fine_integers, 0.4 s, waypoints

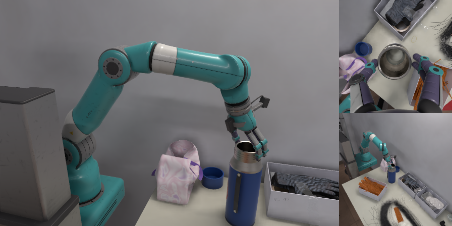R 129 -488 234, 27 -26 -93, -71 -71 0, 69, tips 0 -42 123, 10 41 124, -10 41 124. Camera -531 -458 566, 90 26 -35, 27 -96 0
12903,-48837,23389,27240,-11291,5314,6853,0,-4200,12288,967,4093,12357,-967,4094,12357

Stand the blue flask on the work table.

12917,-48848,22209,27211,-11290,5315,6634,0,-4166,12257,967,4138,12324,-967,4139,12324
